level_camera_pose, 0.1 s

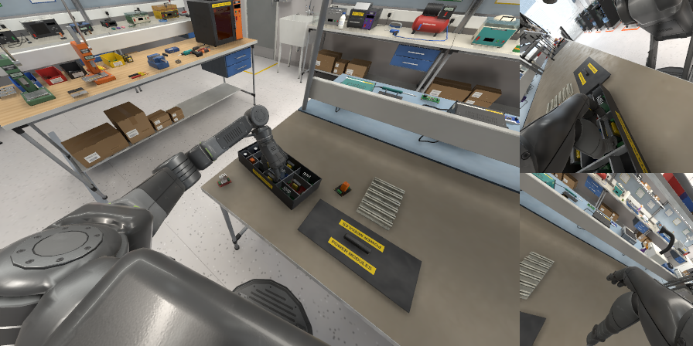R 540 250 105, 0 100 0, 79 0 62, 96, tips 15 -12 123, 21 106 124, 4 106 125, -13 107 122, -28 104 102. L 40 516 424, 1 100 -2, -63 2 77, 19, tips 15 -24 124, 15 -70 125, 7 -45 62, -10 -43 56, -22 -42 51. Base. Head 23 49. Camera 1423, -1 76 65, 100 1 0
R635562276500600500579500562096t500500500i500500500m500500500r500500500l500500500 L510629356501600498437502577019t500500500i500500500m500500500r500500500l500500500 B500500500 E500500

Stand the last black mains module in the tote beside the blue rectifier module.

L510630356501600499437502578020t500501500i500499500m500501501l501501501
